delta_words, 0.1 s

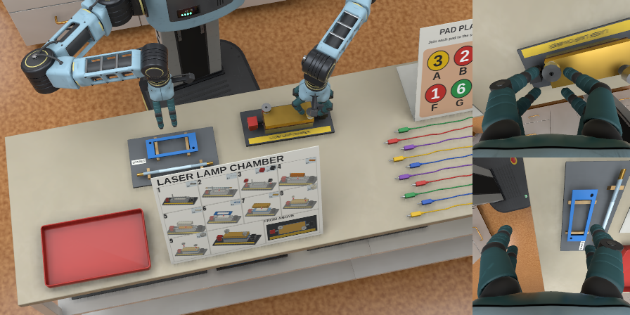R -217 1690 872, 0 100 -1, 16 -1 -99, 112, tips 19 -66 131, 19 66 131, -19 66 131, -19 -66 131. L 190 1733 881, 0 100 0, -100 0 9, 35, tips 19 25 131, 19 -26 132, -19 -25 131, -19 25 131. Base. Camera 2625, -1 92 39, 100 1 0

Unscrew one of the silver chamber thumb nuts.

R right 0t500500500i500500500m500500500r500500500 L right 11 down 1 near 5 cw 39 open 1m500500500r500499500 B500500500
